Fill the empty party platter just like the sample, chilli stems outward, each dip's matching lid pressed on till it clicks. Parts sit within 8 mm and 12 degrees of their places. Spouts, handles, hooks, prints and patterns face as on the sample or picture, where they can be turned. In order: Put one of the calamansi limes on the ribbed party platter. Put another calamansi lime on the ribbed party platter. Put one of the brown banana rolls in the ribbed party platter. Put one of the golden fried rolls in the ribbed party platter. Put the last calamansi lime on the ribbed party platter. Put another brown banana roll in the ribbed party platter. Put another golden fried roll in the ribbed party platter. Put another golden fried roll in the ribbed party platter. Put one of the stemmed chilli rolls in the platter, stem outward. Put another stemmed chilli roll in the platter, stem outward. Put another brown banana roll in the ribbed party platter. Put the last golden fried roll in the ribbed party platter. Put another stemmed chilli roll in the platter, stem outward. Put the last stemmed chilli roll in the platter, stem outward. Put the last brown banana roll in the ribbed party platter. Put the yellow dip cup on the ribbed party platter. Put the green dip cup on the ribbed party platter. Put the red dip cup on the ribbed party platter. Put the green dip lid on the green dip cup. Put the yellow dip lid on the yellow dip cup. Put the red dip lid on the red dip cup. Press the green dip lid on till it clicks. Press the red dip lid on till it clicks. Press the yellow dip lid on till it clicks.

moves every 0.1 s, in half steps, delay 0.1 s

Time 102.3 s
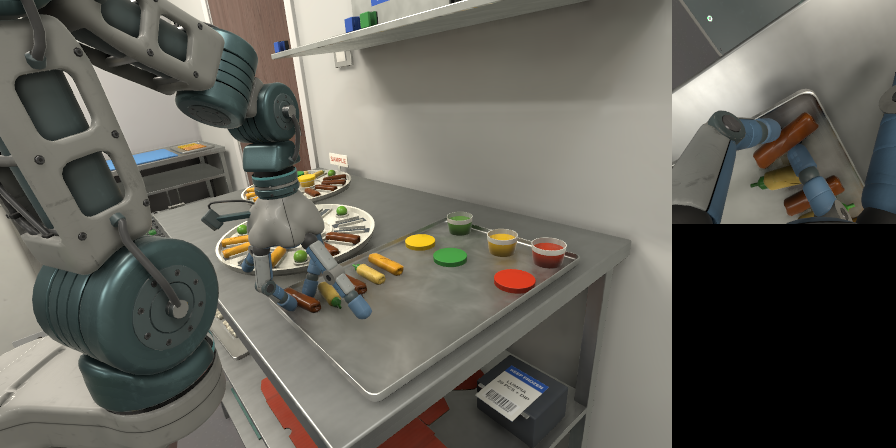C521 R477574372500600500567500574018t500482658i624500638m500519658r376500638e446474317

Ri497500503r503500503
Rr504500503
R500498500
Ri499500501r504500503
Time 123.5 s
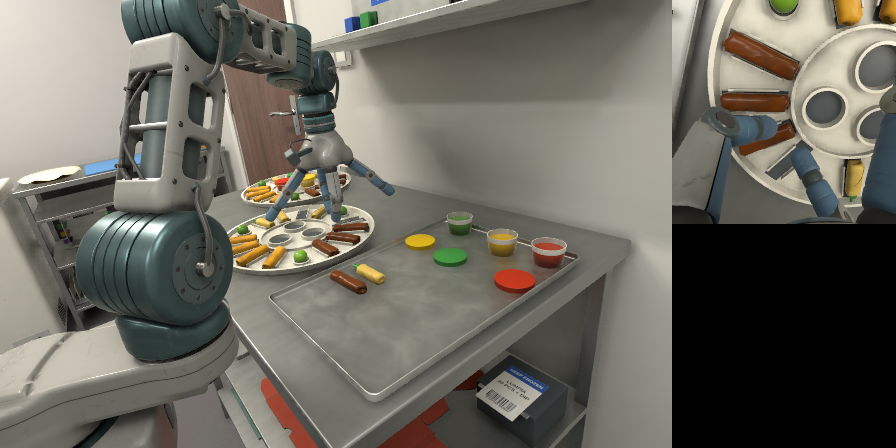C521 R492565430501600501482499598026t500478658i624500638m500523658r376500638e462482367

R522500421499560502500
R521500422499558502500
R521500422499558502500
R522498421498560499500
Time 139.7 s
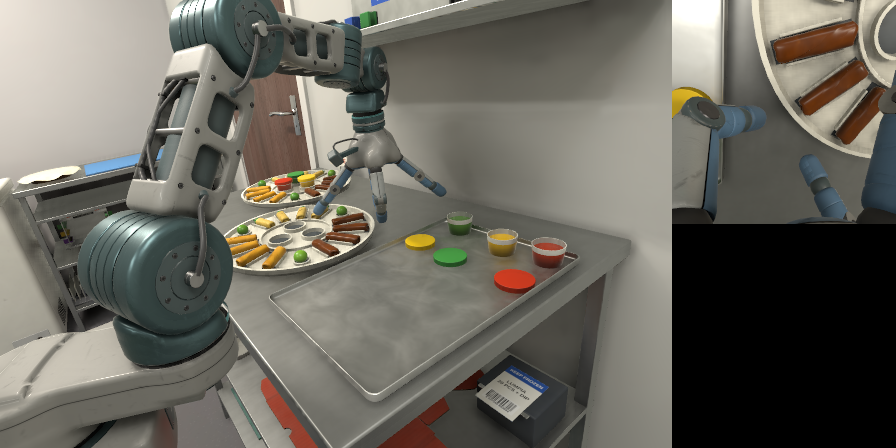C521 R519566428505600508508492599052t500464657i624500639m500535658r377500639e473487367

R575498435509534494500
R575498435507532493500
R574498437506532492500e518504459
R574498437507534493500e519504462
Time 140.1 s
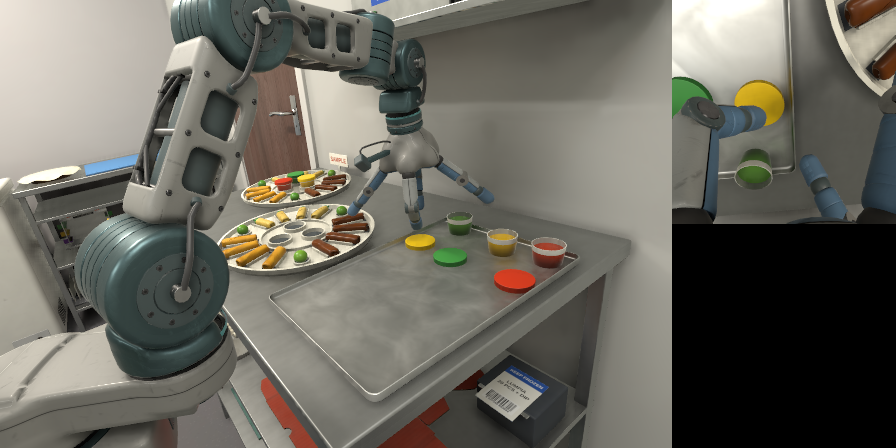C521 R535566415512599511532485594052t500464657i624500639m500535658r376500638e477486358

R575496435507534493500e518502466
R574496437506534492500
R573496438504534491500
R570496439504532491500
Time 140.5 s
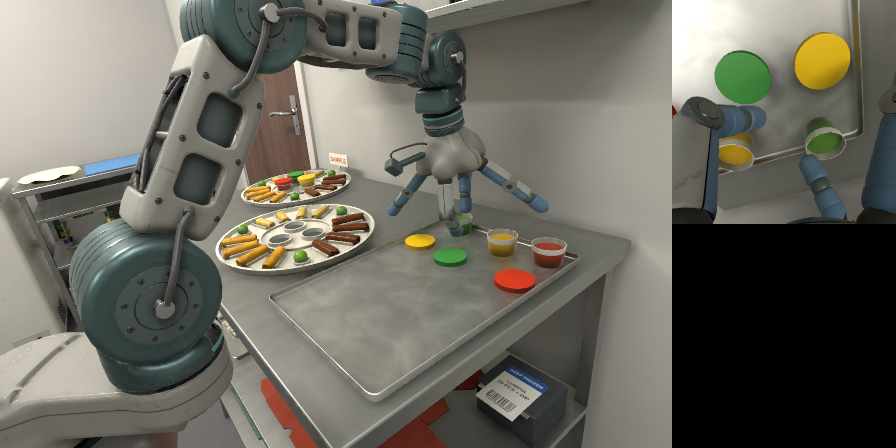C521 R551565401520597512553479582052t500464657i624500639m500536658r376500638e481487352

R556496453503524492500
R540498466502516494500
R520498485502510497500
R508500496
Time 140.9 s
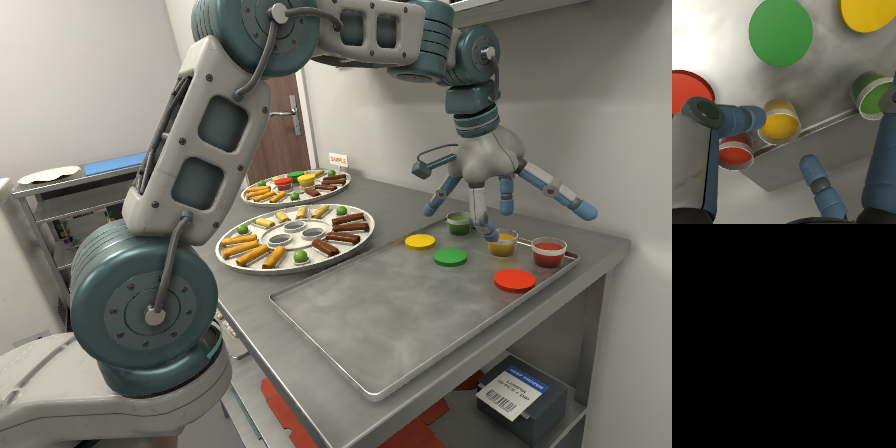C521 R560564393525596511563475574052t500464657i624500639m500536658r376500638e484488349

hold
hold
R499508502498498503500
R499518502496498507500
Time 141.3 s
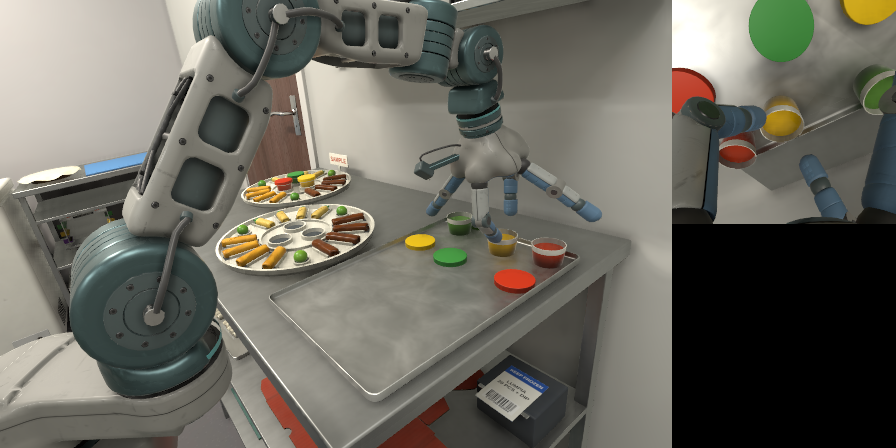C521 R561565393525596511563475573052t500464657i624500639m500536658r376500638e484488349

R499524502496498507500
R500522500498500506500
R500516500498500506500
R500516500498500506500
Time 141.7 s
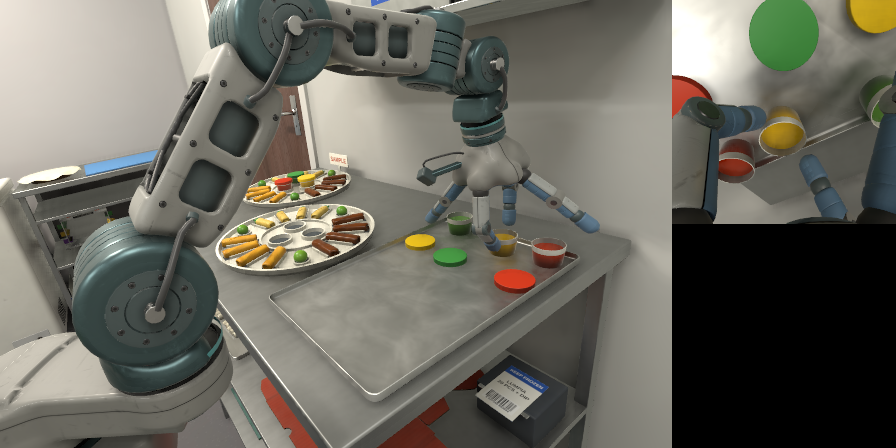C521 R560569394521597509564480574052t500464657i624500639m500536658r376500638e486490351

R502514501498500503500
R500510500499500502500
R500504500499500502500
hold
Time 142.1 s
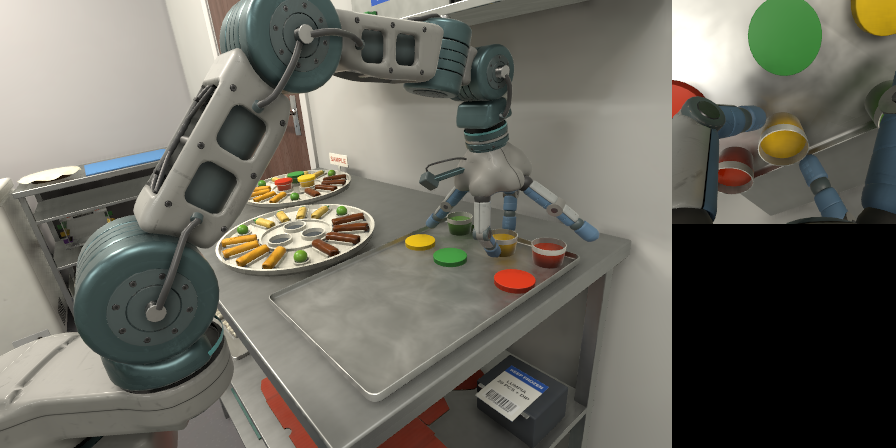C521 R560572394518598507564483575052t500464657i624500639m500536658r376500638e488492353

R500500500
hold
Rt500505500m500494500
hold
R501500498t500505500
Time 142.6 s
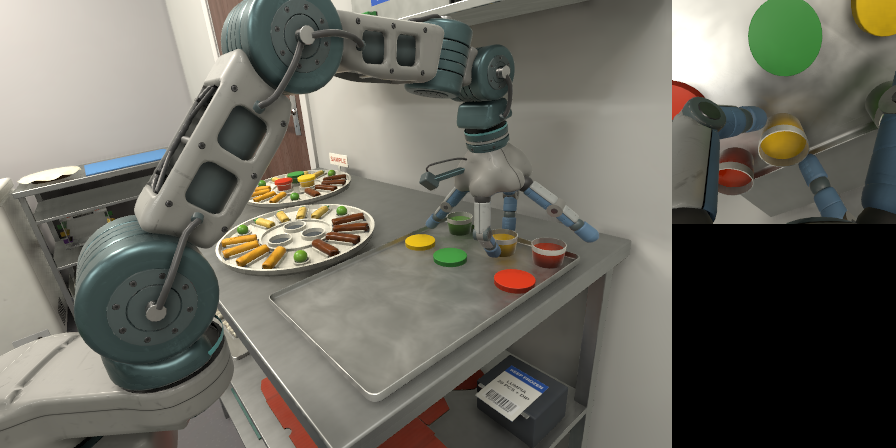C521 R560572394518598507564483575045t500468657i624500639m500532658r376500638e488492353

Rt500505500m500494500
Rt500502499m500496498r501500501
Ri498500502m500495498r505500504
Ri496500503r507500506
Rt500502499i496500504
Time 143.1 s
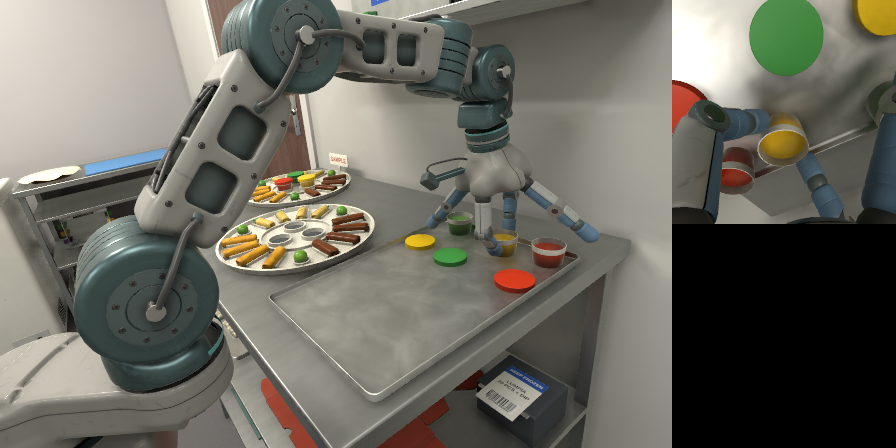C521 R561572393518598507564483575043t500469657i623500639m500530658r377500639e488492353

Ri496500503m500497499r505500504
Ri495500504r504500503
R500496500
R496482502i496500503
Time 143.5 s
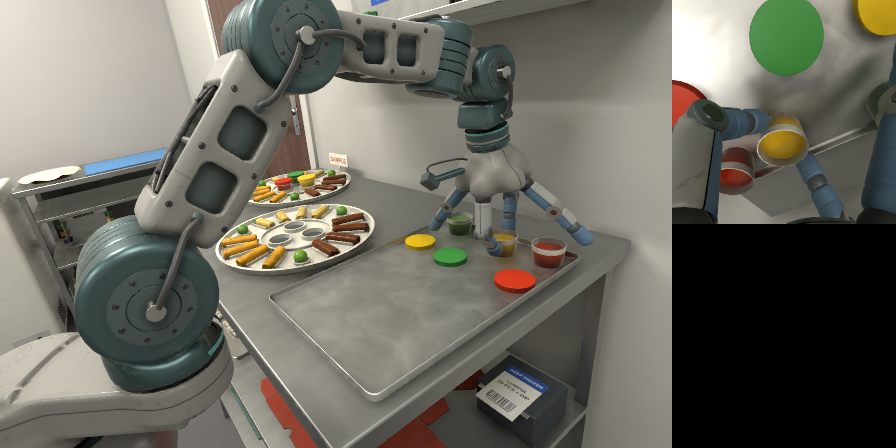C521 R561572393518598507564483575043t500468657i617500644m500530658r384500645e488492353

R488466507500498500500
R459462521500494500500
R430468535500492500500
R412480544500490500500
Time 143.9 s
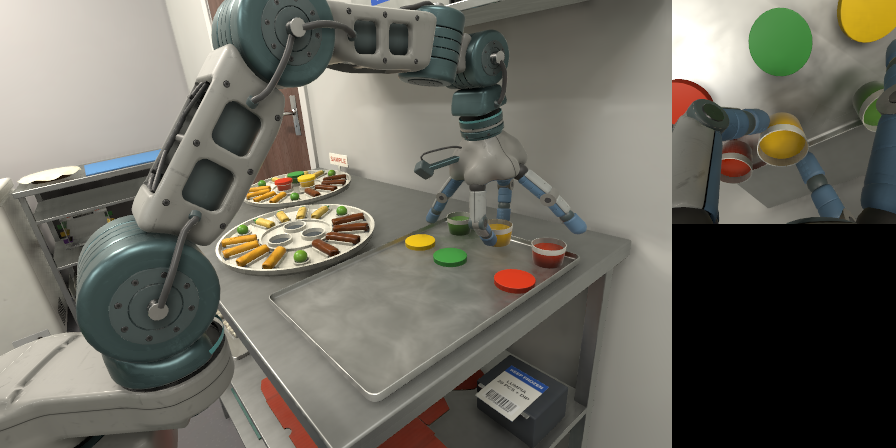C521 R557566395517598508563483576043t500468657i615500646m500530658r385500646e485490352

R409492545500488500500
R407498546499488502500
R407498546499488502500
R408500547499488502500
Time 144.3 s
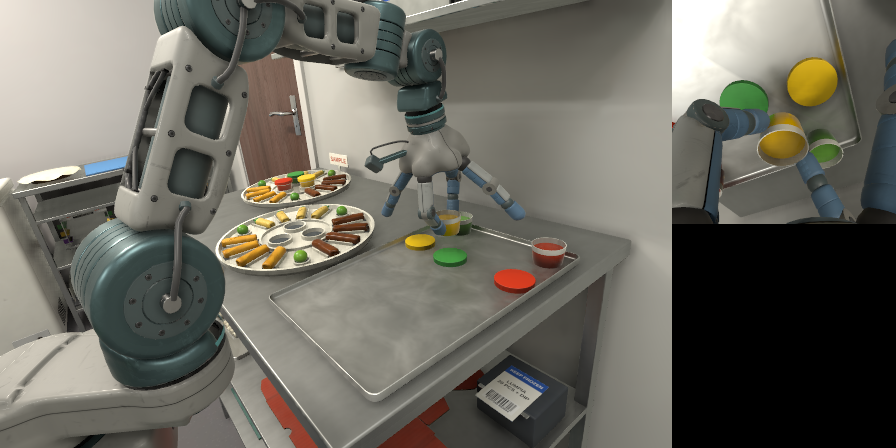C521 R535564406517598509556483581043t500468657i614500646m500530658r385500646e471482353

R409500545501488503500e465490498
R408500547502488501500
R407498546500488500500
R407500546499488502500
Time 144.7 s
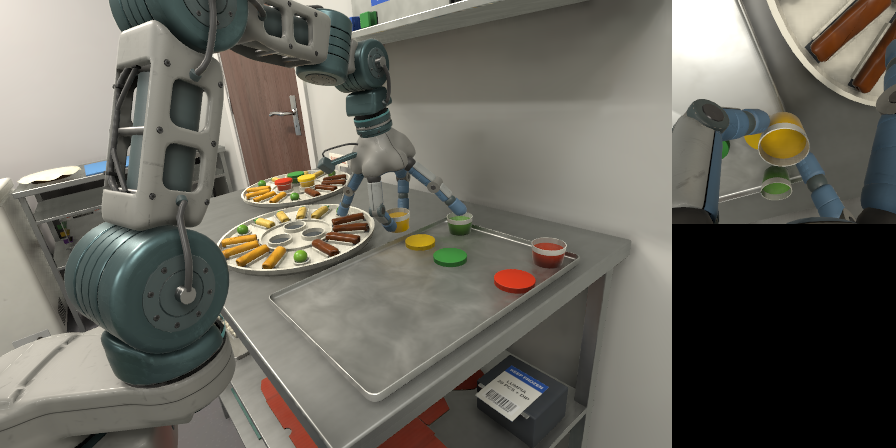C521 R516564416516598511548482586043t500469657i614500646m500530658r385500646e463479353

R408500547499488502500
R409500545500488500500
R408502547500488500500
R409504545501488503500
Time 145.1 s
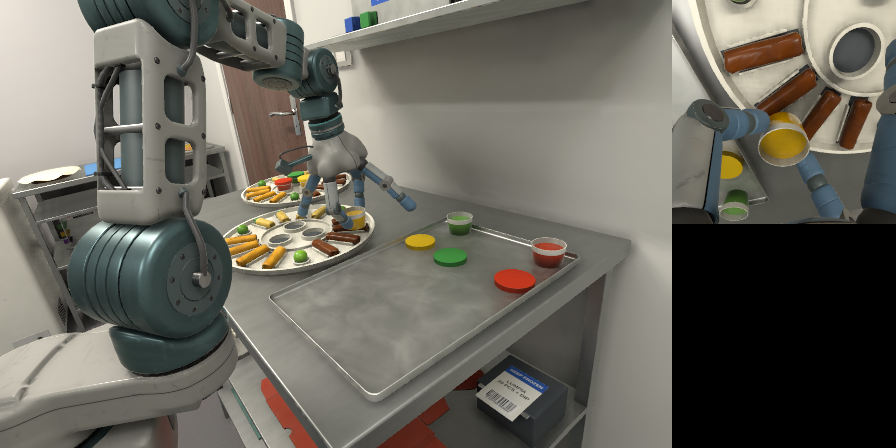C521 R499564424516598512542483589043t500469657i614500646m500530658r385500646e458478355

R416506542501488503500
R434514533500490500500
R457518521500494500500
R480514508
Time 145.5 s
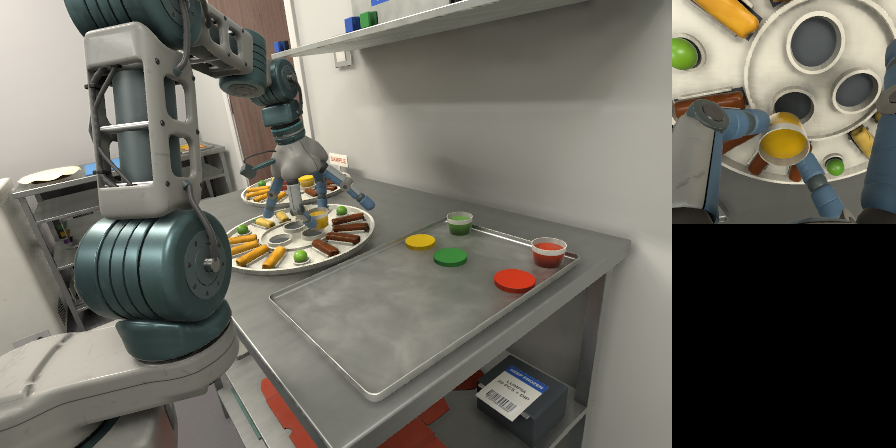C521 R481566433514598513534483592043t500469657i614500646m500530658r385500646e454478359

hold
R500500500
hold
hold
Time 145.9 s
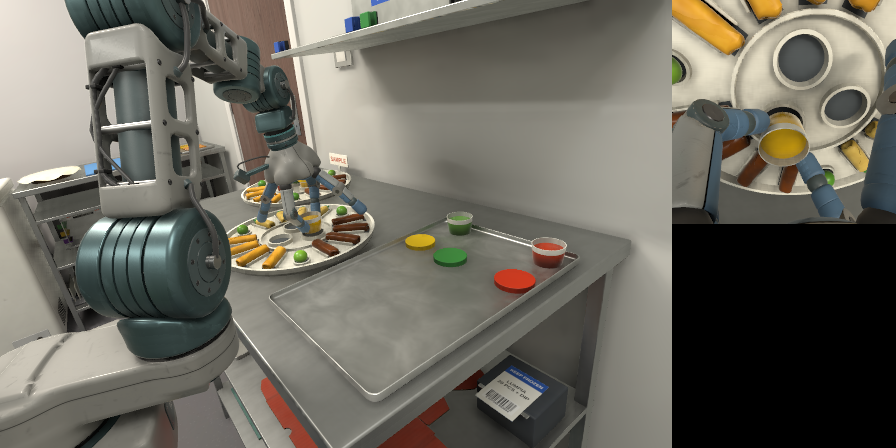C521 R479567434514598513534483593043t500469657i614500646m500530658r385500646e453478361

R502504501
R502510501
R502512501
R500512500
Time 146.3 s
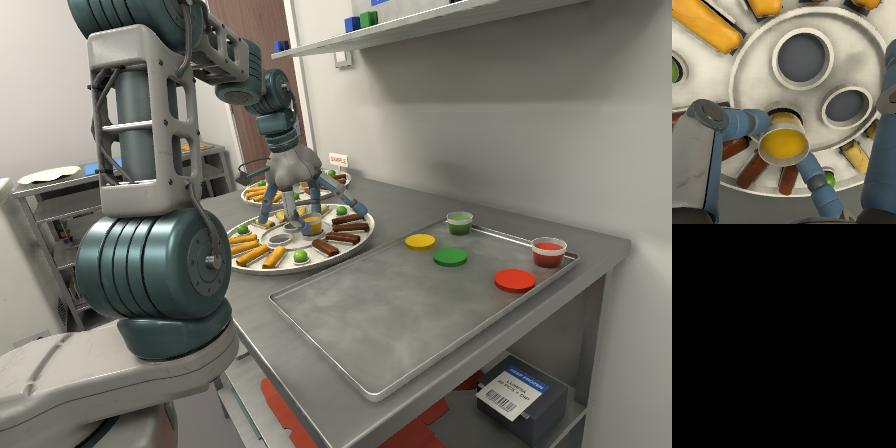C521 R479569435514598513534483593043t500469657i614500646m500530658r385500646e453478361

R500508500
R500506500
hold
hold
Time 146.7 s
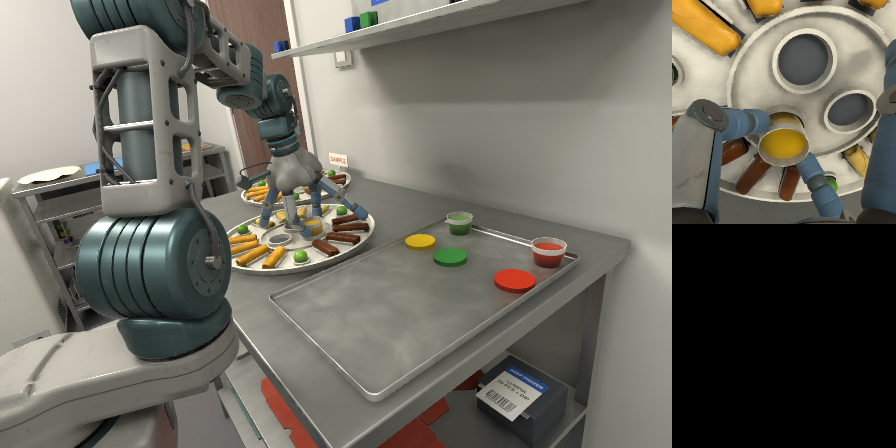C521 R479571435514598513534483593043t500468657i614500646m500530658r385500646e454479362

hold
Rt500501500m500498500
R500498500t500501500m500501500
Rt500498500m500502500
R500494500t500496500m500504500
R506478499
R514462497500504500500t500498500i502500499m500503500r498500499
R546458490504512501500i505500496r495500496
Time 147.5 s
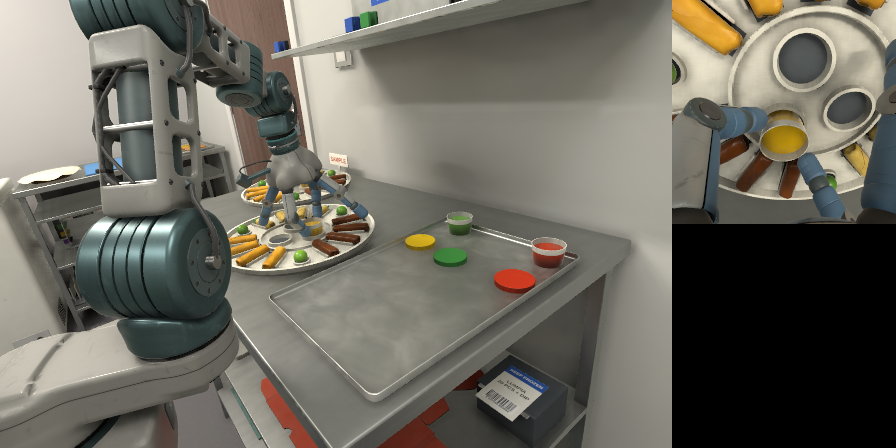C521 R480567435514598513534483593050t500465657i614500646m500534658r385500646e453478360

R580464482507520500500i507500494r493500494
R601478476508524498500i506500494r494500494
R603490476508526498500r495500496
R605498477508526498500i503500497
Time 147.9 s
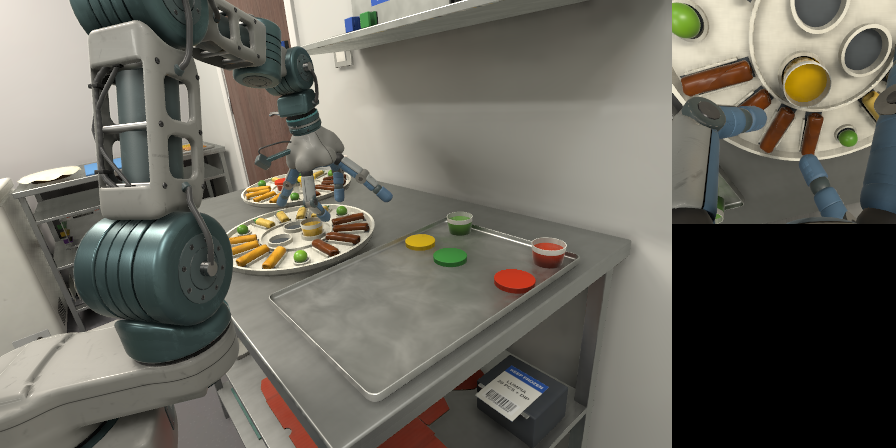C521 R496561431516597516547478586051t500465657i621500641m500535658r379500640e458478357

R608500476509526497500
R606500475509526497500r499500499
R605500477508528496500i501500499e540516498
R605500477508526496500
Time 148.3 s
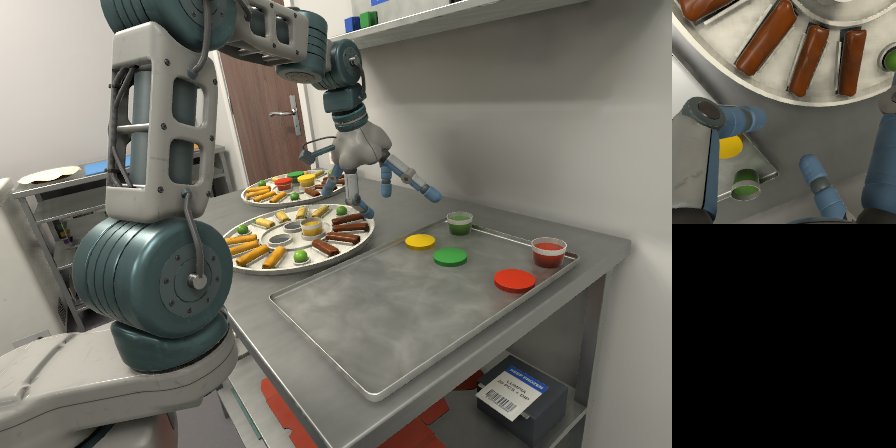C521 R516561426520596518560473575051t500465657i623500639m500535658r376500638e464480357

R605502477508526496500
R603504476509526494500
R599508478509524494500
R576514481506520494500
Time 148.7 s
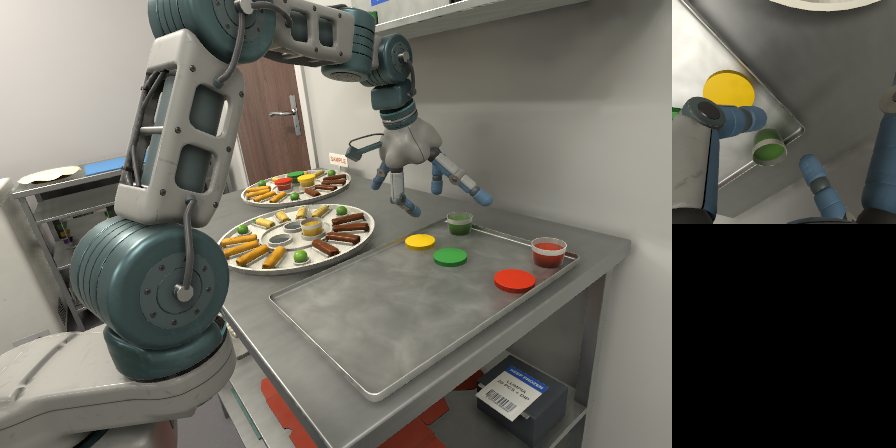C521 R541561421527594519574467559051t500465657i624500638m500535658r376500638e475485358

R548520489502512497500
R521514497502506497500
R507504500501502498500
hold
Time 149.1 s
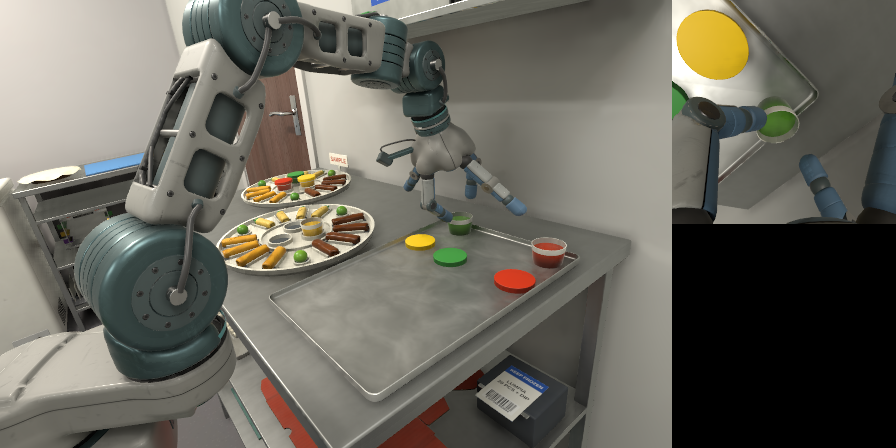C521 R551565419530593519578464552051t500465657i624500638m500535658r376500638e479487359

hold
hold
hold
R500508500497500505500
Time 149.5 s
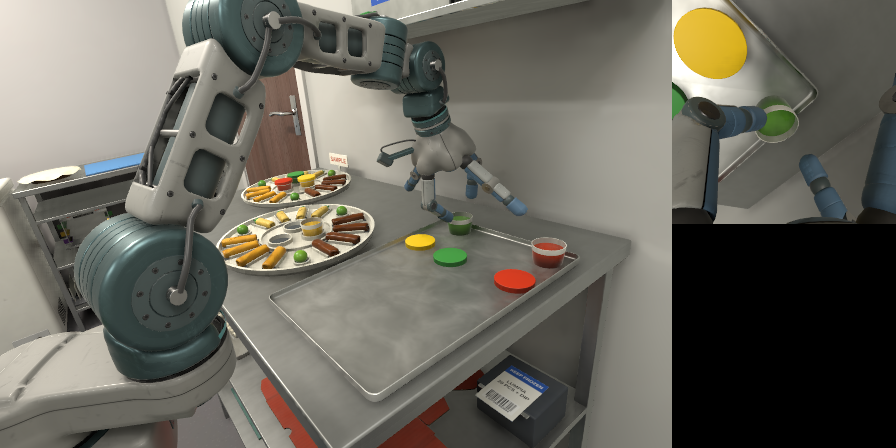C521 R551564419530593519578464552051t500465657i624500638m500535658r376500638e479487359

R500516500494500508500
R500520500493500510500
R498518499493500510500
R500516500493500510500
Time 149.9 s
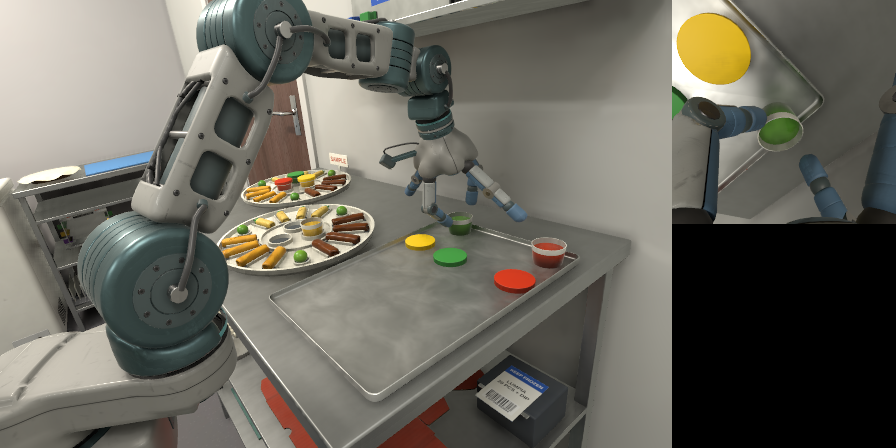C521 R550568419524596515580472553051t500465657i624500638m500535658r376500638e482490363

R503514499494500508500
R502512501497500508500
R500512500497500508500
R500510500497500505500
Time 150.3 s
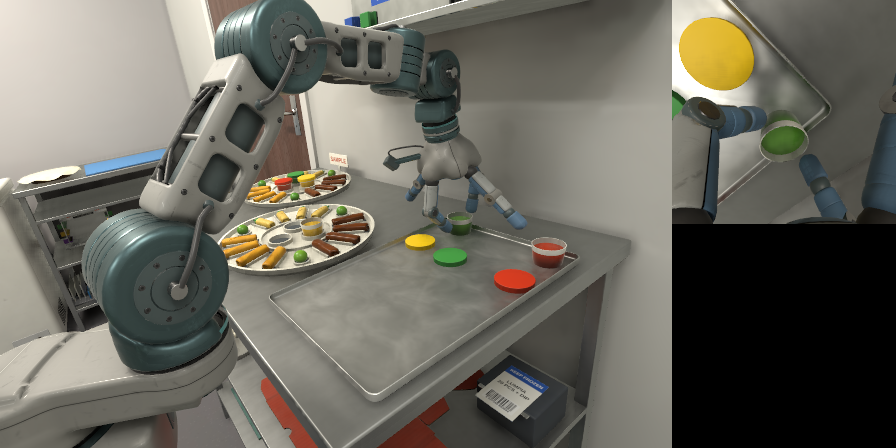C521 R551571419518598512581479554051t500465657i624500638m500535658r376500638e485493365

R500508500497500505500
hold
hold
hold
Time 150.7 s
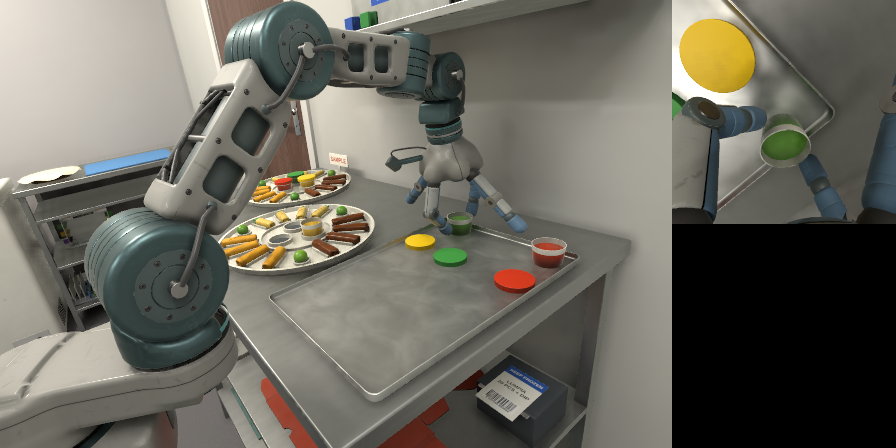C521 R550572418516598510582481554051t500465657i624500638m500535658r376500638e486494366

R501500498t500505500m500494500
R503500499
Rm500494500
Rt500501500m500498499
Rt500502499i499500501m500495498r501500501
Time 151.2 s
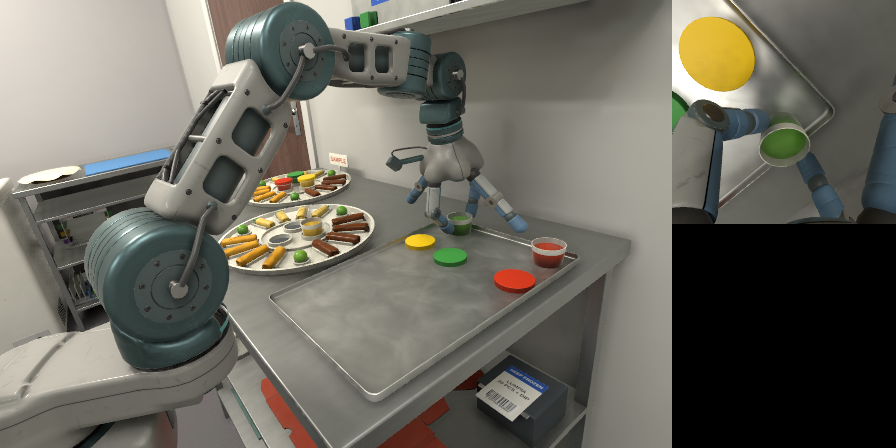C521 R551572418516598510582481554044t500468658i624500638m500531658r376500638e486494366

Ri497500503r503500503
Rt500503499i496500504m500495498r504500504
hold
Ri497500502r503500503
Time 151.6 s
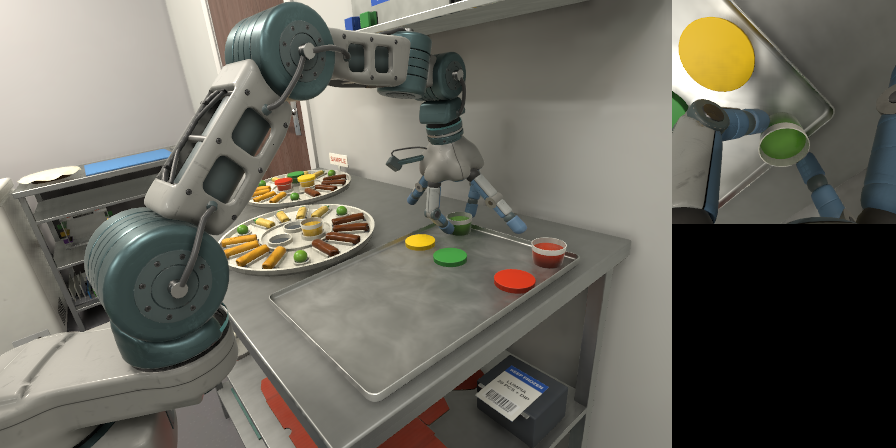C521 R551572418516598510582481554043t500469657i621500641m500530657r379500641e486494366

R498498499
R495484497i498500501m500496499
R485472490i495500504
R455472481500502500500
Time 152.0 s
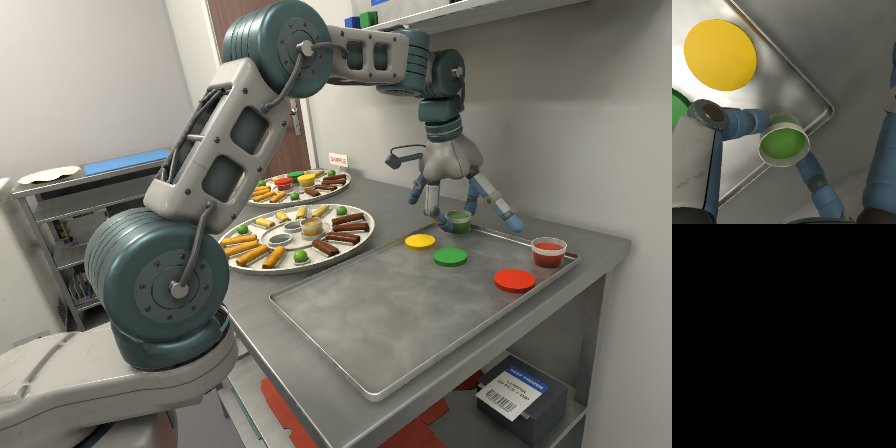C521 R550570418516598510582481554043t500469657i618500643m500530657r381500643e485494366

R422480476500504500500
R405482494500506500500
R401480518500506500500
R403480536497506501500
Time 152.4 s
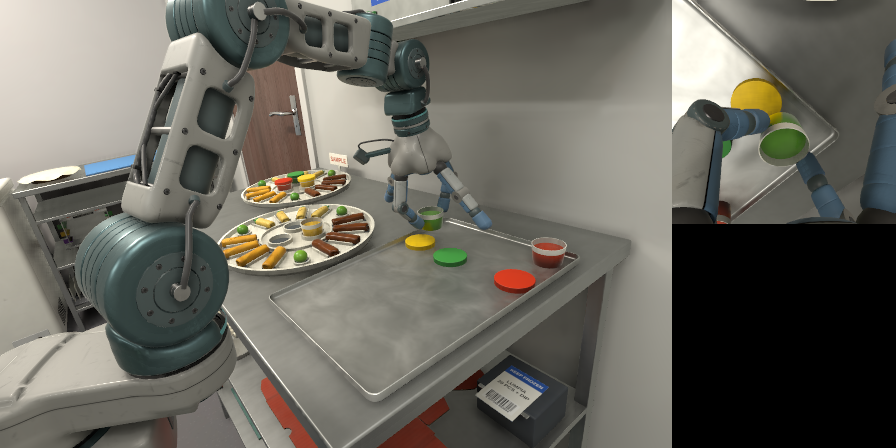C521 R531565416517598510584480551043t500469657i614500646m500530658r381500643e472483359

R403478543497504501500
R405480547499504502500
R405484547499504502500
R405488547499506502500e465496513
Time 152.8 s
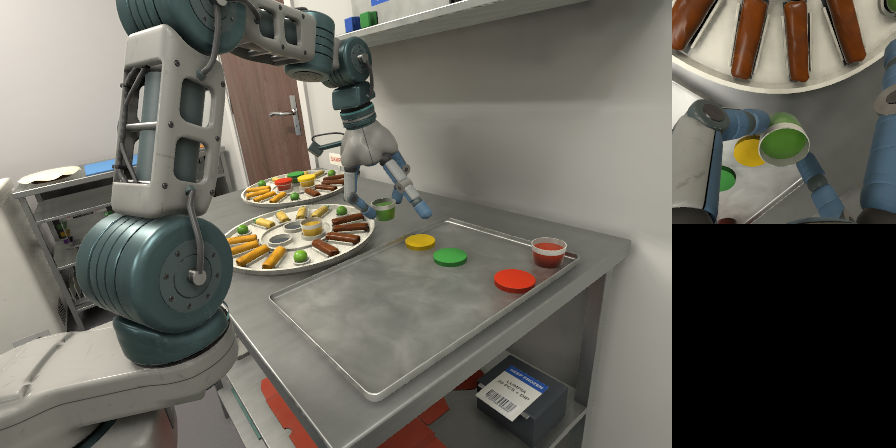C521 R511561426517598509585481548043t500469657i614500647m500530658r381500643e462480361

R404490549
R405492547500504500500
R404496549500504500500
R405502547500506500500
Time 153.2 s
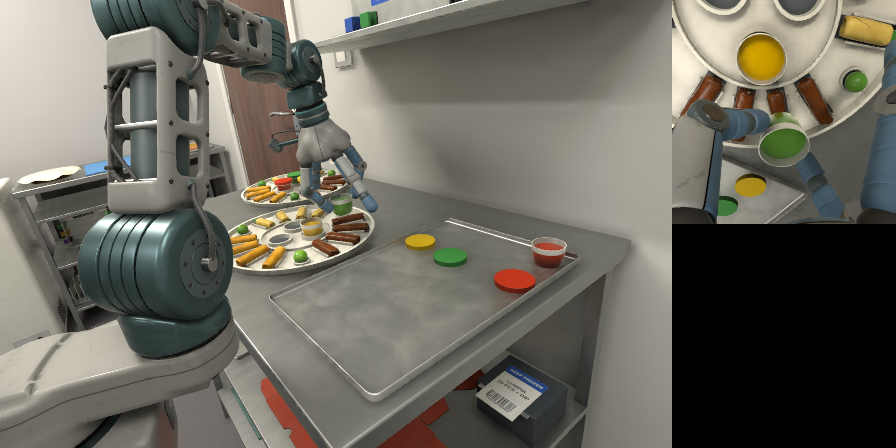C521 R491559436518598508587481545043t500469657i614500647m500530658r381500643e455479366

R407504546500506500500
R408514547499504502500
R416524542501504503500
R441534530
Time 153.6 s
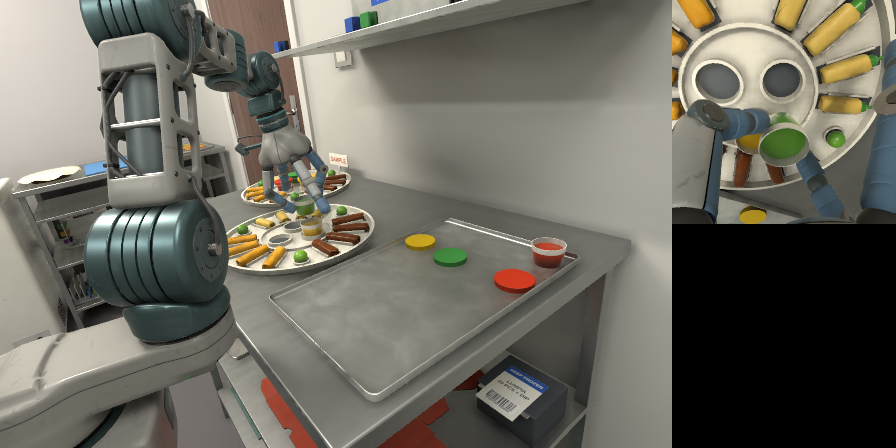C521 R474561445518598507589481542043t500469657i614500647m500530658r381500643e450479371

R468536515
R489524505500500500500
R497510501
hold
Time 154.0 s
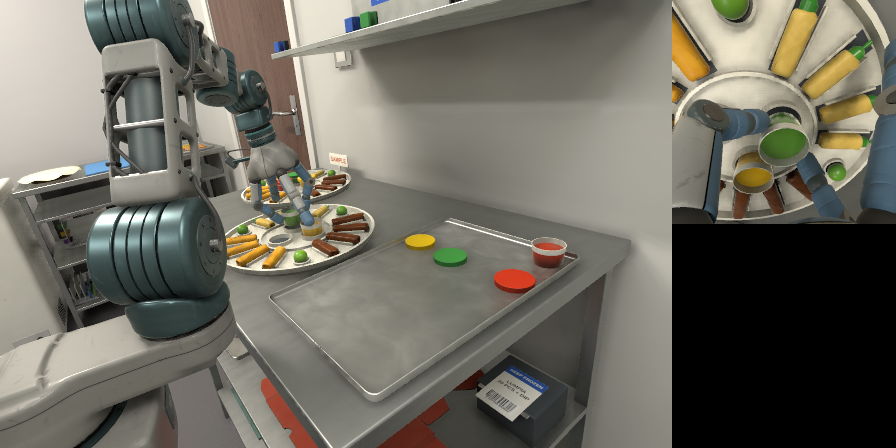C521 R467567448518598507589481541043t500469657i614500647m500530658r381500643e447481376

hold
hold
hold
R500504500
R502508501500502500500
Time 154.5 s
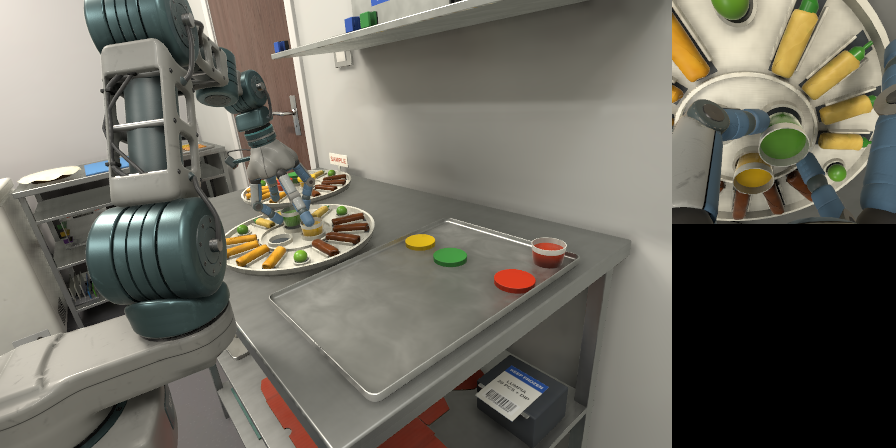C521 R467568448517598507589481541043t500469657i614500647m500530658r381500643e447481376

R502512501
R500512500
R500510500
R500506500
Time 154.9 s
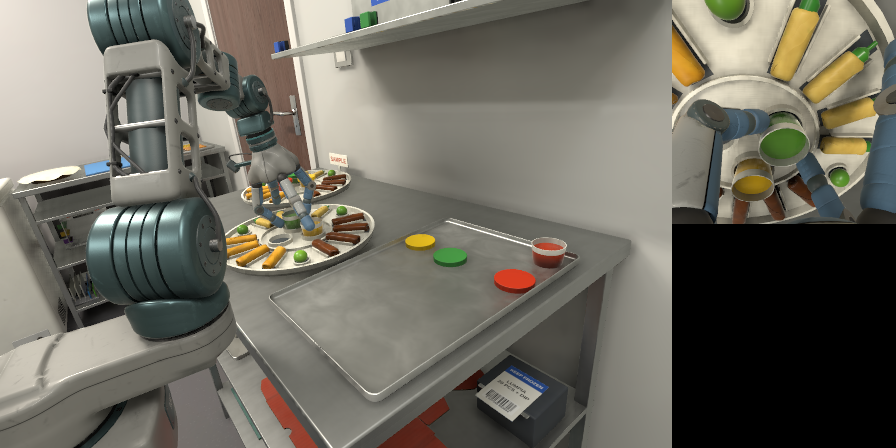C521 R468570448517598507589481541043t500469657i614500647m500530658r381500643e447481377

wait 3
Rt500502500m500498500
R500498500t500501500m500501500
Rt500498500m500502500
R500494500t500495500m500504500
R500476500
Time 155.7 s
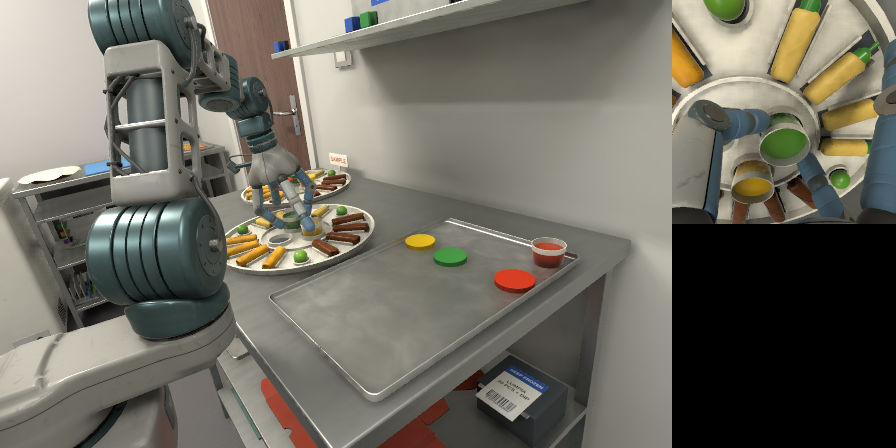C521 R468570448517598507589481541046t500468658i614500647m500532658r381500643e447481377

R505456496501500498500t500498500i501500499m500503500r499500499
R525442478i506500496r497500497
R550440459501502498500i508500494r496500496
R571458444502502497500i508500494r496500496
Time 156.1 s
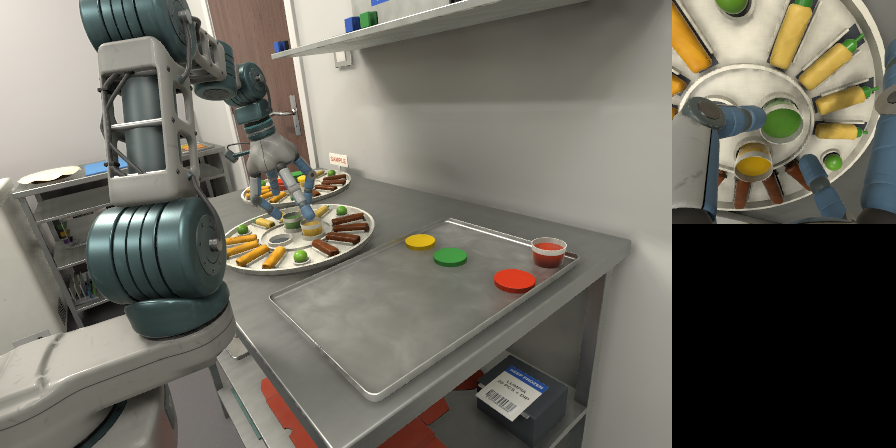C521 R471561445518598508589480541052t500464658i617500644m500535658r380500642e448479370

R581480437501502496500
R586492433501502496500i503500497r498500498
R586498433501504496500i502500498
R585500432501504496500
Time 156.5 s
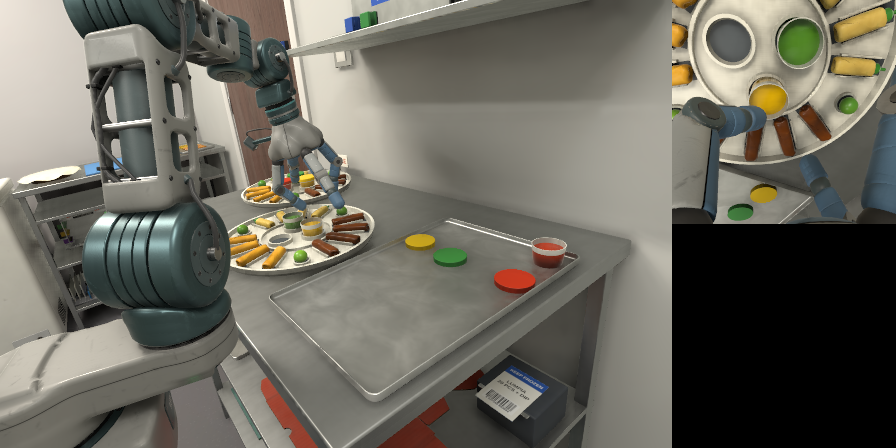C521 R488556432521597509589477539052t500464658i623500639m500536658r377500639e453477359

R586500433
R586500430501502496500
R587500431
R585502432502504497500e524504461
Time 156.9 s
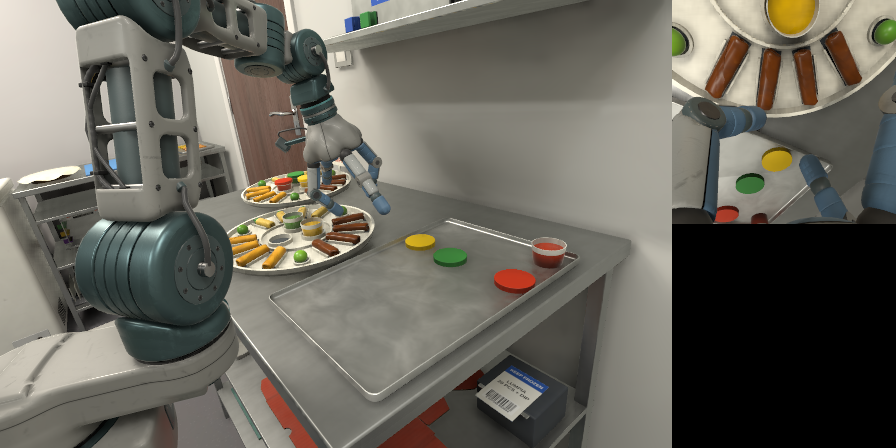C521 R507556417524597509589474537052t500464658i624500639m500536658r376500638e457476350

R585506434503504495500e526504465
R585508432502504494500e523504470
R585508432501502496500
R585510432501502496500
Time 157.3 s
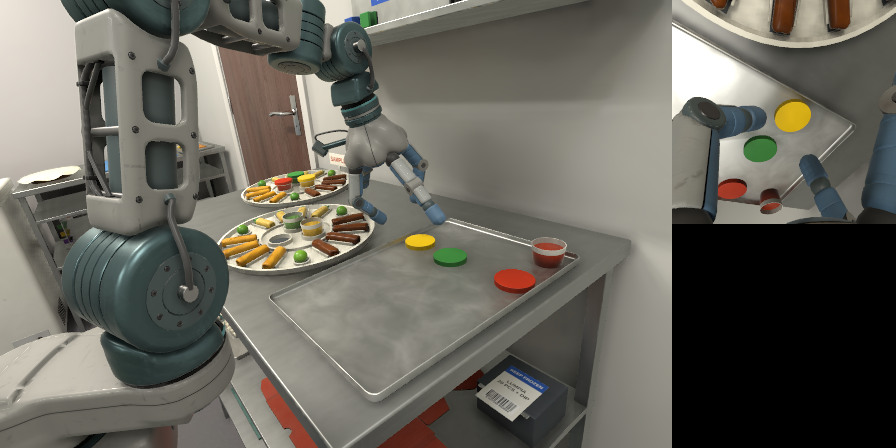C521 R525558403527596509589471535052t500464658i624500639m500536658r376500638e462477344

R586512433502504494500
R585514434
R585514434502502497500
R587514436503502495500
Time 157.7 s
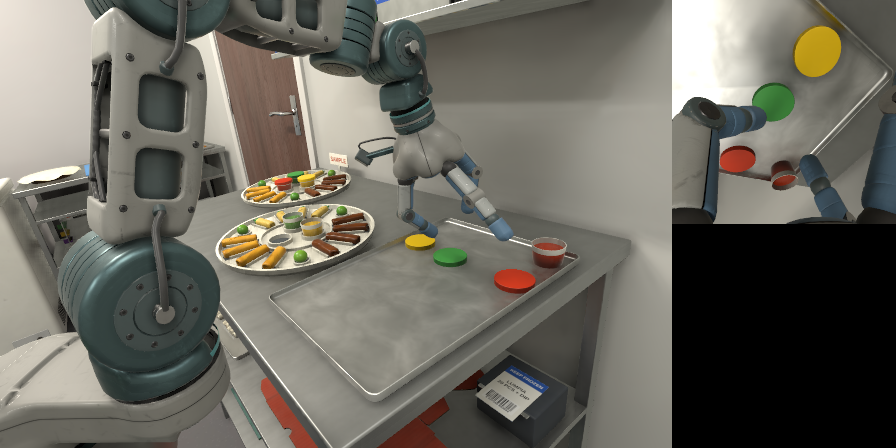C521 R543560389530595510589469533052t500464658i624500639m500536658r376500638e470479340

R588514441502504494500
R593514459501504496500
R596512480501502496500
R577510504501502496500
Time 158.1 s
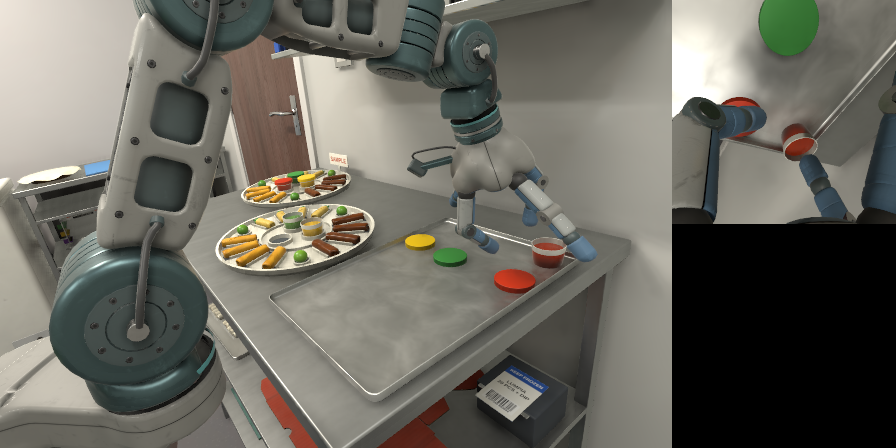C521 R560563378532594510589466531052t500464658i624500639m500536658r376500638e478483339

R551506520501502496500
R525502520
R508500510
hold
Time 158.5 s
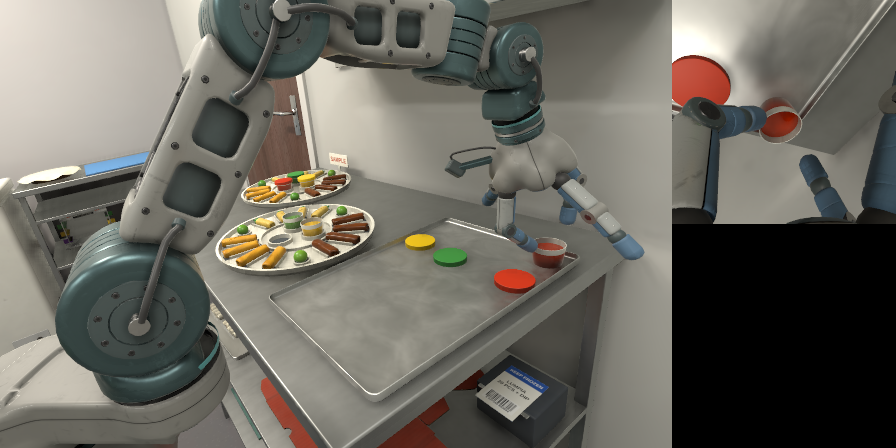C521 R572565380534594510589465530052t500464658i624500639m500536658r376500638e486489344

R499498502501500498500
hold
R500502500
R500508500498500506500
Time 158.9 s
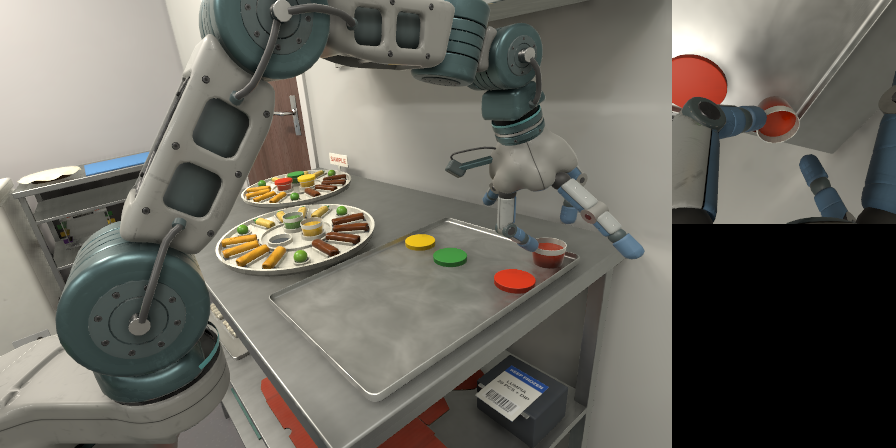C521 R572564380534593511588464530052t500464658i624500639m500536658r376500638e486488344

R502514501498500511500
R503518502497500512500
R502518501497500512500
R502516501496500509500
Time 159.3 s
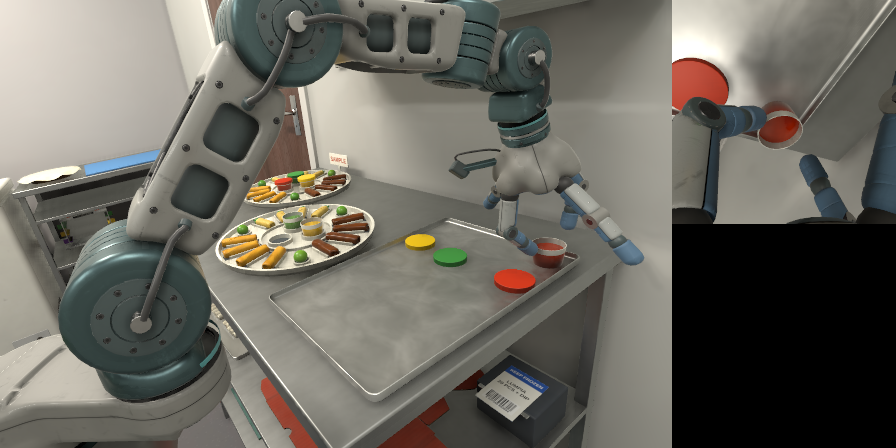C521 R572567381528596509591471530052t500464658i624500639m500536658r376500638e490492346

R502516501496500509500
R502514501497500508500
R501512498497500508500
R501508498498500506500
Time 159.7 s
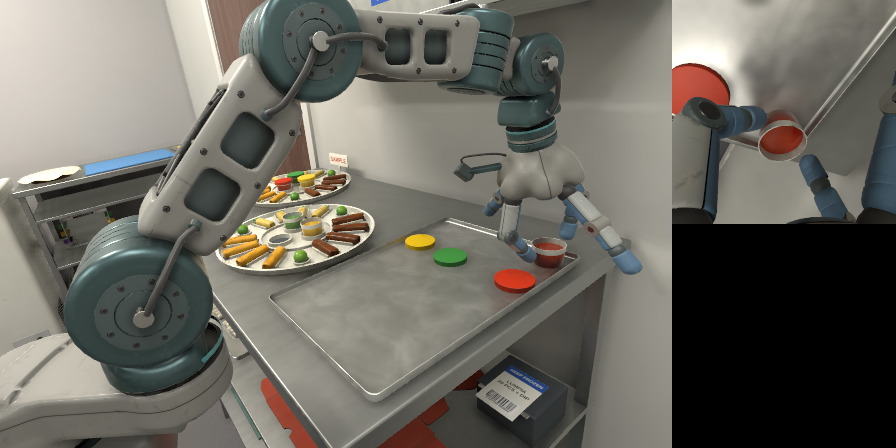C521 R573571381521597506592478531052t500464658i624500639m500536658r376500638e494495348

R501506503499500504500
hold
hold
hold
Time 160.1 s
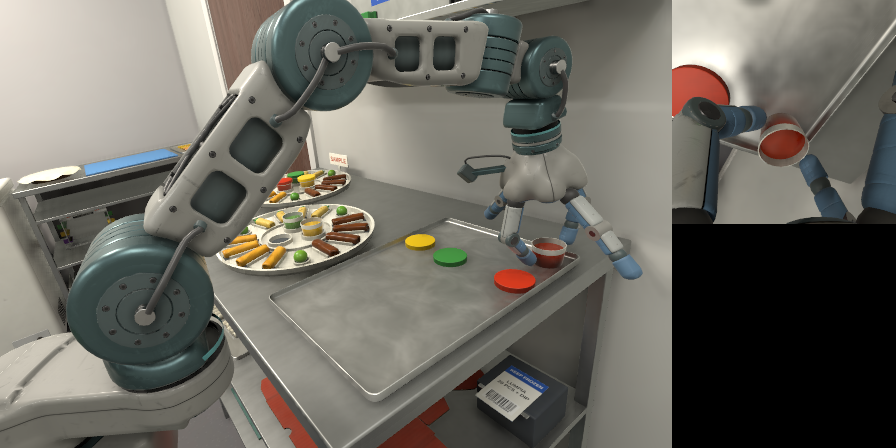C521 R573572381519598506593480531052t500464658i624500639m500536658r376500638e495496349

R498500499t500505500m500494500
R499500497
Rt500505500m500494500
Rt500505500m500494500
Rt500503499m500495498r501500501
Ri498500502r505500504
